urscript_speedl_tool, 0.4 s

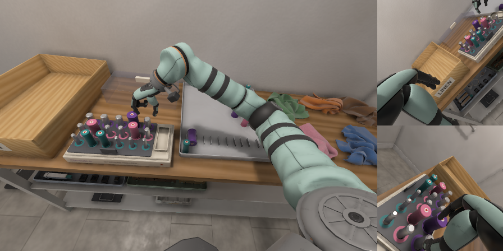R -109 342 361, 0 100 1, -100 0 4, 27, tips 12 12 104, 12 66 105, 5 37 58. L -537 204 24, 0 100 0, -6 0 -100, 81, tips 13 10 103, 18 -89 104, 3 -90 105. Base. Head -27 37. Camera 1298, 7 73 68, 100 -10 0

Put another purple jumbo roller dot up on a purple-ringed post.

speedl(in_tool([-0.110, -0.206, 0.001, -0.01, -0.01, 0.22]), a=5) # right
rq_move(167) # right
set_thumb([0.000, 0.000, 0.000]) # right
set_index([0.002, 0.000, 0.000]) # right
set_middle([0.000, -0.001, 0.005]) # right
speedl(in_tool([0.001, 0.000, 0.000, 0.00, 0.00, 0.00]), a=5) # left
rq_move(0) # left
set_thumb([0.000, 0.000, 0.000]) # left
set_index([0.000, 0.000, 0.000]) # left
set_middle([0.000, 0.000, 0.000]) # left
set_base([0.000, 0.000, 0.000])
set_head([0.00, 0.00])
